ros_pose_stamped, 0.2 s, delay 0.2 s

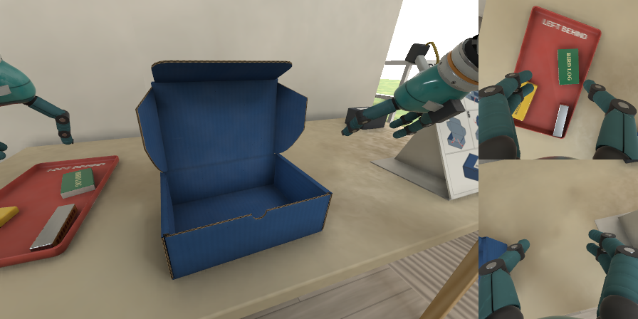R 519 -355 943, 70 -4 -71, -6 -100 0, 91, tips 0 -54 146, 12 54 146, -12 53 147. L 609 296 927, 35 11 -93, 35 -94 2, 79, tips 0 49 146, 12 -48 146, -12 -47 147. Base. Head -11 26. Camera 198 -17 1060, 88 -17 -44, -19 -98 0
right_pose: {position: {x: 0.5187, y: -0.3550, z: 0.9428}, orientation: {x: 0.925, y: -0.029, z: 0.378, w: 0.011}}
right_gripper: {position: 0.0911}
right_thumb: {thumb_x: 0.0000, thumb_y: -0.0544, thumb_z: 0.1457}
right_index: {index_x: 0.0115, index_y: 0.0542, index_z: 0.1462}
right_middle: {middle_x: -0.0115, middle_y: 0.0534, middle_z: 0.1465}
left_pose: {position: {x: 0.6089, y: 0.2959, z: 0.9271}, orientation: {x: -0.967, y: -0.175, z: -0.186, w: 0.025}}
left_gripper: {position: 0.0792}
left_thumb: {thumb_x: 0.0000, thumb_y: 0.0489, thumb_z: 0.1456}
left_index: {index_x: 0.0115, index_y: -0.0477, index_z: 0.1464}
left_middle: {middle_x: -0.0115, middle_y: -0.0471, middle_z: 0.1466}
base: {forward: 0.0000, left: 0.0000, turn_left: 0.000}
head: {pan: -0.191, tilt: 0.454}

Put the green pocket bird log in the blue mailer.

right_pose: {position: {x: 0.5186, y: -0.3550, z: 0.9428}, orientation: {x: 0.925, y: -0.029, z: 0.378, w: 0.011}}
right_gripper: {position: 0.0910}
right_thumb: {thumb_x: 0.0000, thumb_y: -0.0548, thumb_z: 0.1449}
right_index: {index_x: 0.0115, index_y: 0.0538, index_z: 0.1463}
right_middle: {middle_x: -0.0115, middle_y: 0.0529, middle_z: 0.1464}
left_pose: {position: {x: 0.6464, y: 0.2785, z: 0.8809}, orientation: {x: -0.974, y: -0.208, z: -0.091, w: 0.021}}
left_gripper: {position: 0.0796}
left_thumb: {thumb_x: 0.0000, thumb_y: 0.0486, thumb_z: 0.1456}
left_index: {index_x: 0.0115, index_y: -0.0483, index_z: 0.1464}
left_middle: {middle_x: -0.0115, middle_y: -0.0474, middle_z: 0.1466}
base: {forward: 0.0001, left: 0.0000, turn_left: 0.000}
